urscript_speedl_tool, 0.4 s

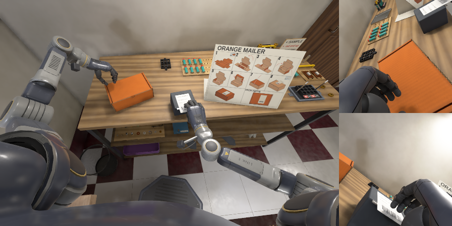R 89 548 363, -15 71 69, -15 -70 69, 31, tips 15 24 124, 21 70 125, 4 70 125, -13 71 121, -28 73 109. L -320 506 523, 4 100 -8, -88 0 -47, 26, tips 15 -26 124, 21 -67 125, 4 -68 125, -13 -68 122, -27 -70 109. Base. Head 9 57. Camera 629, 0 84 54, 100 0 0

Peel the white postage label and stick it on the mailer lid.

speedl(in_tool([0.000, 0.007, 0.010, 0.00, 0.00, 0.00]), a=5) # right
rq_move(186) # right
set_thumb([0.001, 0.014, 0.000]) # right
set_index([0.000, -0.009, 0.000]) # right
set_middle([0.000, -0.009, 0.000]) # right
set_ring([0.000, -0.008, 0.000]) # right
set_little([0.000, -0.010, 0.000]) # right
speedl(in_tool([0.001, 0.000, 0.001, 0.00, 0.00, 0.00]), a=5) # left
rq_move(185) # left
set_thumb([0.000, 0.000, 0.000]) # left
set_index([0.000, 0.000, 0.000]) # left
set_middle([0.000, 0.000, 0.000]) # left
set_ring([0.000, 0.000, 0.000]) # left
set_little([0.000, 0.000, 0.000]) # left
set_base([0.000, 0.000, 0.000])
set_head([0.00, 0.00])
